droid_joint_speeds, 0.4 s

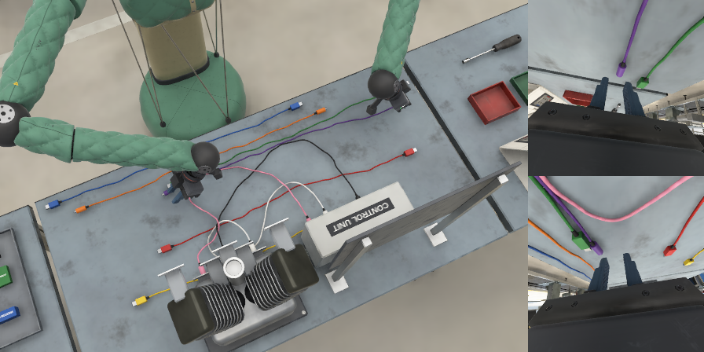R joints 97 38 -112 107 -104 103 -24, 747 -242 934, 2 -57 -82, 100 4 0, 27. L joints 99 64 -114 105 63 -96 131, 741 561 932, 1 57 -82, -100 2 0, 27. Torso joints 678. Base. Camera 1294 -197 2401, -31 15 -94, 41 91 1

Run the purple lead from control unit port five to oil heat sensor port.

[-0.01, 0.01, 0.00, 0.01, 0.01, 0.01, 0.03, 0.76, -0.02, 0.02, 0.01, 0.00, 0.00, 0.00, 0.01, 0.75, -0.001, 0.000, 0.000, 0.000]
